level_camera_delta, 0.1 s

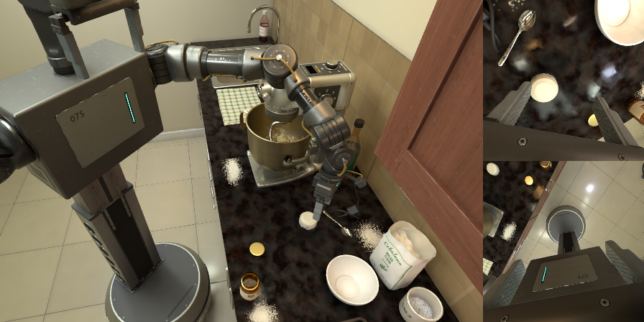R -225 232 498, 0 100 0, -56 0 -83, 110. L 256 776 584, -6 98 -19, -55 -19 -81, 84. Camera 933, 0 70 72, 100 0 0

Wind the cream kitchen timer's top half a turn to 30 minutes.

R500500500 L482522528520484495500
